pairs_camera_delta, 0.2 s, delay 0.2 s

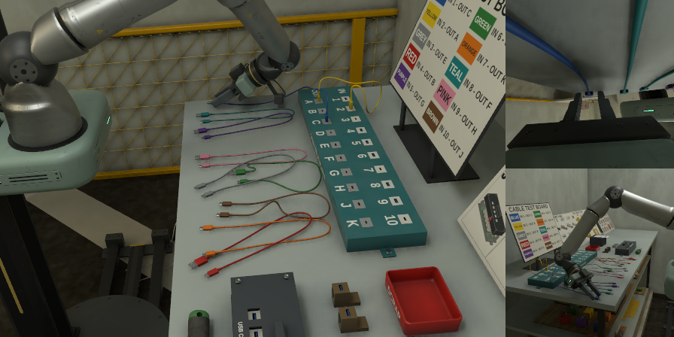R -92 -185 1446, -77 42 48, -20 55 -81, 30. Camera 656, -5 -83 -55

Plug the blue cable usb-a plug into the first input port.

position x=+1 y=+1 z=+1 rotation rx=+0.0 ry=+0.0 rz=-0.1 grip=-30
